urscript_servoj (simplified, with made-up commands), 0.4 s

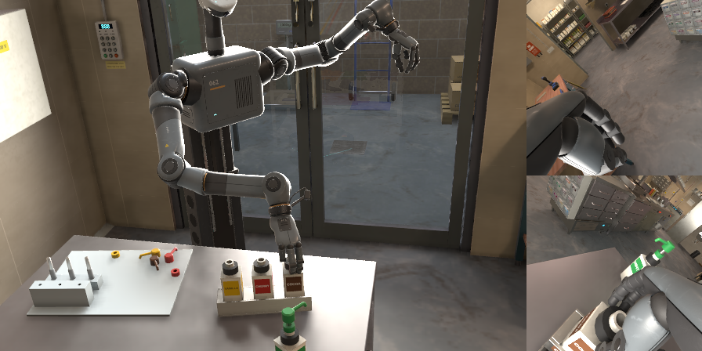R joints 37 28 -43 78 11 -75 71, 684 -183 1020, 0 0 -100, 90 -43 0, 50, tips 16 13 123, 27 80 125, 6 79 124, -13 41 61. L joints -25 81 54 118 74 -91 37, 426 538 1379, 0 0 -100, -90 -44 0, 5, tips 17 -36 124, 24 -57 125, 6 -57 125, -13 -40 67. Torso joints 856. Base. Camera 1710 -928 1906, -76 49 -43, 57 82 -7
right: servoj([0.6533, 0.4836, -0.7522, 1.3583, 0.1888, -1.3030, 1.2362])
right: rq_move(122)
right: set_thumb([0.016, 0.013, 0.123])
right: set_index([0.027, 0.080, 0.125])
right: set_middle([0.006, 0.079, 0.124])
right: set_ring([-0.013, 0.041, 0.061])
left: servoj([-0.4424, 1.4067, 0.9437, 2.0653, 1.2902, -1.5850, 0.6401])
left: rq_move(242)
left: set_thumb([0.017, -0.036, 0.124])
left: set_index([0.024, -0.057, 0.125])
left: set_middle([0.006, -0.057, 0.125])
left: set_ring([-0.013, -0.040, 0.067])
set_torso([0.856])
set_base([0.000, 0.000, 0.0000])

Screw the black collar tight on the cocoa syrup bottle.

right: servoj([0.6535, 0.6913, -0.7793, 1.4500, 0.6529, -0.9308, 0.5153])
right: rq_move(123)
right: set_thumb([0.017, 0.014, 0.123])
right: set_index([0.026, 0.080, 0.125])
right: set_middle([0.006, 0.080, 0.124])
right: set_ring([-0.013, 0.040, 0.066])
left: set_middle([0.006, -0.058, 0.125])
left: set_ring([-0.013, -0.041, 0.067])
set_base([0.000, 0.000, -0.0001])
